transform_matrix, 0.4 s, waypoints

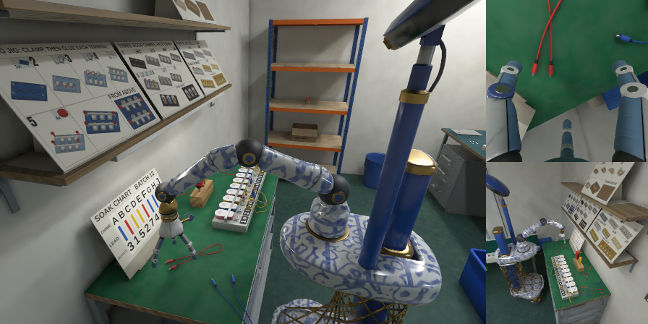R 609 201 101, -8 14 -99, -49 85 16, 142, tips 0 -82 147, 71 41 147, -71 41 146. Base. Camera 169 837 837, 23 -87 -43, -97 -26 0
matrix: -0.866 -0.495 -0.078 0.609 -0.501 0.855 0.137 0.201 -0.001 0.157 -0.988 0.101; gripper: 0.142; thumb: 0.000 -0.082 0.147; index: 0.071 0.041 0.147; middle: -0.071 0.041 0.146
base: 0.000 0.000 0.000

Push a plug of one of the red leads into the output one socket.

matrix: -0.866 -0.494 -0.076 0.601 -0.500 0.855 0.136 0.237 -0.002 0.156 -0.988 0.048; thumb: 0.000 -0.082 0.146; index: 0.072 0.041 0.147
